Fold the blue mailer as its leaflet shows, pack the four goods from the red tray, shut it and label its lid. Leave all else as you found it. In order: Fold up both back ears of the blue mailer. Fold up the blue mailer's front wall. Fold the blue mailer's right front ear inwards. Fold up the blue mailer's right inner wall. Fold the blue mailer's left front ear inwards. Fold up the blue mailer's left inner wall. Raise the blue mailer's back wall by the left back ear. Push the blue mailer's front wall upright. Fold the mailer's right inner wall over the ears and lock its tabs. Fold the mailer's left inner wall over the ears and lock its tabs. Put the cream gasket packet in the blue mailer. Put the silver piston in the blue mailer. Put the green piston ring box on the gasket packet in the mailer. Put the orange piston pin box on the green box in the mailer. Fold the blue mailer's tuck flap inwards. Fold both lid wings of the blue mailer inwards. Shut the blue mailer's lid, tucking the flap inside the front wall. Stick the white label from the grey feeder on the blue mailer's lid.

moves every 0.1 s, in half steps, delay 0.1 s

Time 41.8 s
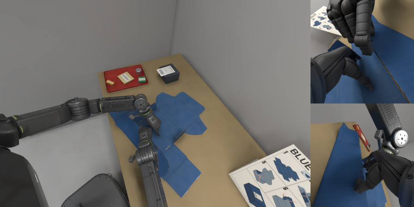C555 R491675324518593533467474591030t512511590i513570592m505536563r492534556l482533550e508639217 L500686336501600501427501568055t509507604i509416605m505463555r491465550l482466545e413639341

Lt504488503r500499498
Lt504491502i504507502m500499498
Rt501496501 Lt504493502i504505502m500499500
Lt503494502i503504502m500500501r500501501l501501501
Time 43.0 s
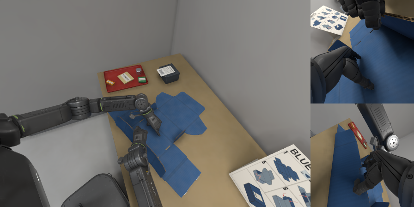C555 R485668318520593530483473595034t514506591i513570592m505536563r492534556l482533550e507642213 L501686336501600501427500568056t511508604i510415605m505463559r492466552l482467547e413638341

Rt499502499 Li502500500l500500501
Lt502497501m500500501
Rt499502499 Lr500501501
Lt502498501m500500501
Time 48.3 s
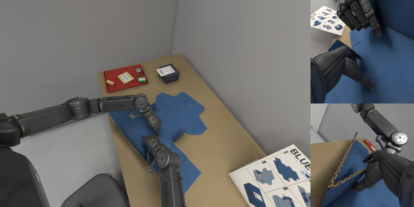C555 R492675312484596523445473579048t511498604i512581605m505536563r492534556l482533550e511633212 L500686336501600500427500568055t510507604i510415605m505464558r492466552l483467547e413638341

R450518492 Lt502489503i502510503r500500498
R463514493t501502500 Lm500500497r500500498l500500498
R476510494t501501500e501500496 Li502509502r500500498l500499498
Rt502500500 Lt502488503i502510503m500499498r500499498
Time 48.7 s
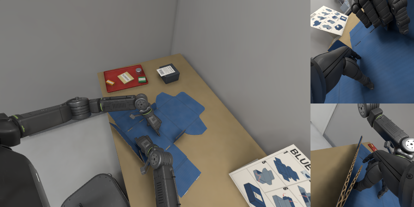C555 R484678311484596522441473576046t511500604i512581605m505536563r492534556l482533550e511635212 L501686336501600500427500568055t510507604i510416605m505464555r492466550l482467545e413638341

R496504499 Lt502487503i502511503
R514496505501502502500t502499499 Lm500499499l500499499
R542486510500504500500 Lr499499499
R576478507500516500500t502499499
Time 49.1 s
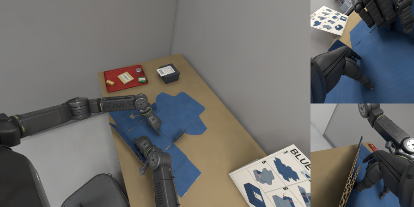C555 R484678311483596522441472576046t512500603i512581605m505536563r492534556l482533550e511635212 L501686336501600500427500568055t510507604i510417605m505463553r492465548l482466544e413639341

R605478498500532500500t501498500
R615482472500542500500
R607484443500546500500t500499501
R583486437500538500500e506470420
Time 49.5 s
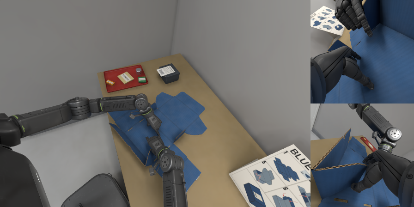C555 R500675309487596524455472585048t513498603i512581605m505536563r492534556l482533550e512632209 L501686336501600500427500568055t510507604i510417605m505462553r491465548l482465543e413638341

R548490454500524500500
hold
hold
hold
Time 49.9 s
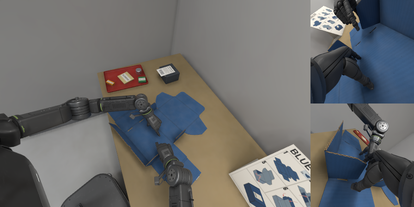C555 R508673302490596526467472590048t513498604i512581605m505536563r492534556l482533550e513629198 L501686336501600500427501568055t510507604i510417605m505462553r491465548l482465543e413639341

hold
hold
R546500471493490496500t500503497i500496494
R593500443488480493500t500508492i500490488
R630500419483472492500t500511490i500491491
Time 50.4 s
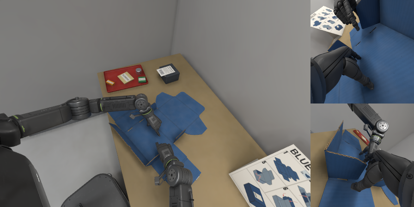C555 R510673301491596525466473590047t513499603i512579604m505536563r492534556l482533550e513628198 L501686336501600500427501568055t510507604i510417605m505462553r491465548l482465543e413639341

R638500410481470492500t500509499i501495501m500500499r500500499
R638502410481470490500t500499498i500500498r499500500
R629506415483472492500t500500495i500499495r499500500e511480534
R596522434488480493500t500503498i500496498r500500499
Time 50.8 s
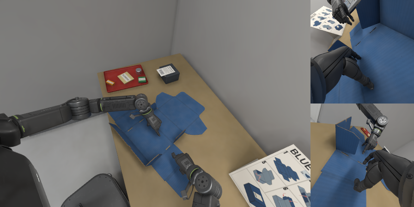C555 R532673287492599515451483586032t513509598i513571598m505536562r492534555l482533550e513626198 L501686336501600500427501568055t510507604i510417605m505462553r491465548l482465543e413639341

R564542450t501514498i502488499m500500498r500500498l501501498
R537556466t500500498i500500498m500500501r501500500l501500500
R526560473t500499500i500500499m500500501
R516544483t500495497i499505497l500500501
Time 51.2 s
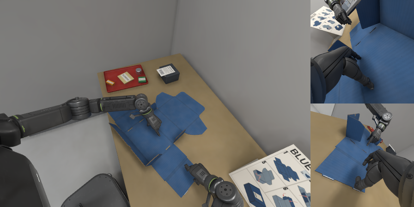C555 R545678277494599510443489582021t513515594i514562594m505536561r491534554l482533549e514626202 L501686336501600500427501568055t510507604i510417605m505462553r491465548l482465543e413639341

R508524492t500497498i500504499r500500501l500500501
hold
hold
hold
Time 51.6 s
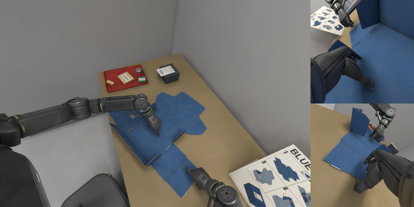C555 R547684274494599509443489582030t513510591i513569592m505536562r492534555l482533550e513628204 L501686336501600500427501568055t510507604i510417605m505462553r491465548l482465543e413639341

hold
R501514502
R499528502
R495532503
R491528506500498500500
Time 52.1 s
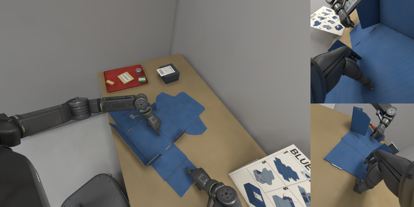C555 R547686274494599509443489582031t513509591i513570592m505536562r492534556l482533550e513629204 L501686336501600500427501568055t510507604i510417605m505462553r491465548l482465543e413639341

R488516511
R485510514
R486510516
R489510513
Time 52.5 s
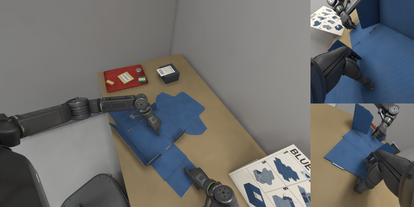C555 R546688275495599509443490581031t513509591i513570592m505536562r492534556l482533550e513630205 L501686336501600500427501568055t510507604i510417605m505462553r491465548l482465543e413639341

hold
hold
R495506505503500503500t500501500
R495502505506500507500
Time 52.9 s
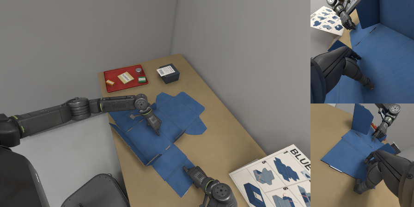C555 R545688277495600509443490581032t513508591i513570592m505536562r492534556l482533550e513630205 L501686336501600500427501568055t510507604i510417605m505462553r491465548l482465543e413639341

R497498503508500508500
R497492503513500511500
R497488503516500512500
R497482503521500515500
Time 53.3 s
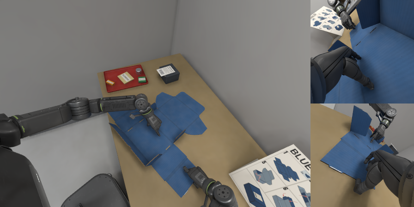C555 R545687277491599513443484581032t512508591i513570592m505536562r492534556l482533550e513631205 L501686336501600500427501568055t510508604i510417605m505462553r491465548l482465543e413639341

R497478503520500513500t500502499
R497474505518500512500t500503499
R494472508513500509500
R492470508e505488495
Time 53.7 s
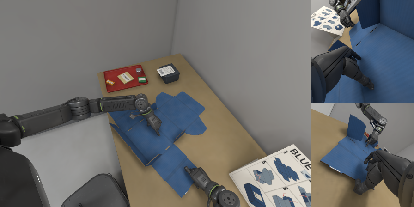C555 R545684277484596524445471578033t512507592i513570592m505536562r492534556l482533550e512632205 L501686336501600500427501568055t510508604i510418605m505462553r491465548l482465543e413639341

R489468513t501504498
R486464516t501504498
R481458522
R476454527t501505498
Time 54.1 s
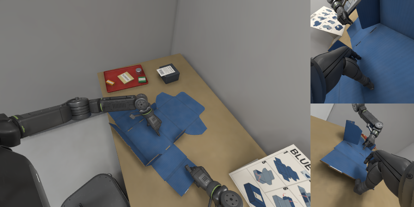C555 R544678278483595525445469578033t512508591i513570592m505536562r492534556l482533550e513630203 L501686336501600500427501568055t510508604i510418605m505462553r491465548l482465543e413639341

R468450535t501505498
R460450544
R451456552
R445466560
